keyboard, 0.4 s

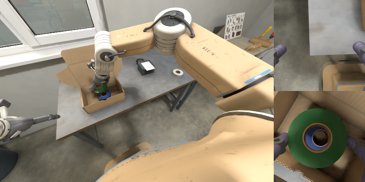R -222 407 380, -40 87 29, 58 0 82, 82, tips 0 -52 146, 0 46 147. L -403 381 141, -22 87 44, 89 0 45, 103, tips 0 60 146, 0 -59 147. Base. Head -27 50. Camera 536, 0 77 64, 100 0 0

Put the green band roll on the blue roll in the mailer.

R> a3 f57 w8 x15 L> x1
